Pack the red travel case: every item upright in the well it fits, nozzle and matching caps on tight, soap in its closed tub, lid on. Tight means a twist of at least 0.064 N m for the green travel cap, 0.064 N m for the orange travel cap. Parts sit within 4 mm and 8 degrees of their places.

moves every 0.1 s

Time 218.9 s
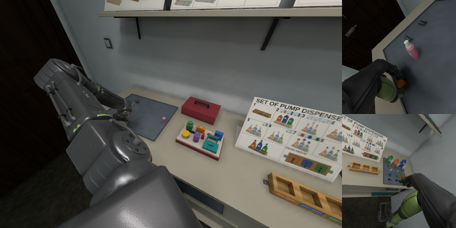C541 R611529199500600500585500553096t515488623i521606624m504606625r487607622l472604602e593537135 L419640390500600500585500447017t515471624i524438625m506439625r490460565l479461559e420534331 E558540

Lt502481494i498508497r500500497l501500497
Li498509497r500500497l500500497
Li499510497m499509496r500500497
Lt502481494r500500497l500500498
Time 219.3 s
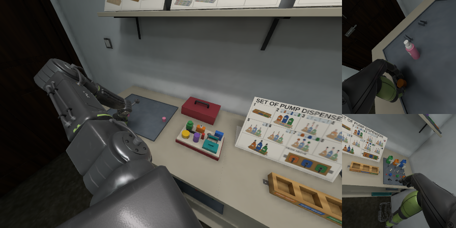C541 R611529199500600500585500553096t515488623i521606624m504606625r487607622l472604602e593537135 L419640390500600500585500447016t515470624i524438625m506440625r490460561l479460556e420534331 E558540

Lm500510496r500500497l501499498
L501497500t502480493i498510497l501499498
L503483499t502479493r500499498l500499498e494494491
L507467498500501499500i498511497r500499498l500500498
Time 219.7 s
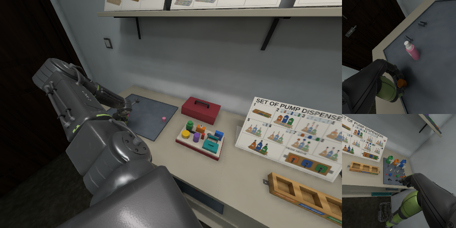C541 R611529199500600500585500553096t515488623i521606624m504606625r487607622l472604602e593537135 L419637390500600500585500447016t515470624i524438625m507440625r490460558l479459553e419532329 E558540

L519456496500504499500t502478492i498511496m499511495l500499498
L533453494500508500500t502477492i497512496r499499499
L547461492500511500500t503474490i497513495m499513494l500499499
L557474491500513500500r499499499
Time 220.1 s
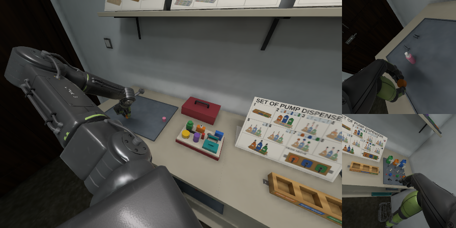C541 R611529199500600500585500553096t515488623i521606624m504606625r487607622l472604602e593537135 L430620388500600500580500440015t515470624i524438625m506440625r490459557l479459551e417524323 E558540

L563485491500515500500r500498499
L566493491500515500500
L566498491499515500500
L565500491499515500500
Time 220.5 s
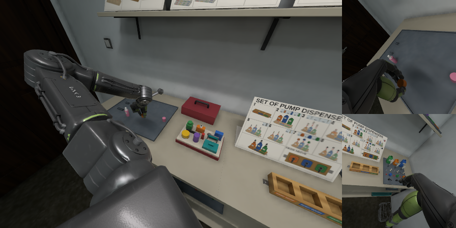C541 R611529199500600500585500553096t515488623i521606624m504606625r487607622l472604602e593537135 L457615384500600500565500424015t516470624i524438625m506440625r490457556l478458551e420528329 E558540

L565500490500515500500
L565499490500515499500
L565500490500516499500
L564500490500516500500
